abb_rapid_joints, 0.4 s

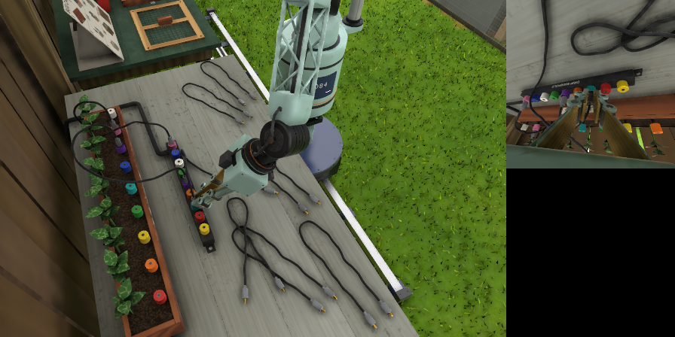R joints 37 46 100 -62 46 129, 577 -670 77, -28 -57 -77, 90 -44 0, 12. Torso joints 49. Camera 1154 -759 930, -57 24 -79, 40 92 0
MoveAbsJ [36.5,45.6,99.9,-61.5,45.7,128.9], vmax, fine, tool0;
g_MoveTo 12.5;
Set_torso [48.8];

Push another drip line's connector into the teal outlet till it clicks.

MoveAbsJ [36.5,45.6,99.7,-61.1,46.1,128.9], vmax, fine, tool0;
g_MoveTo 29.5;
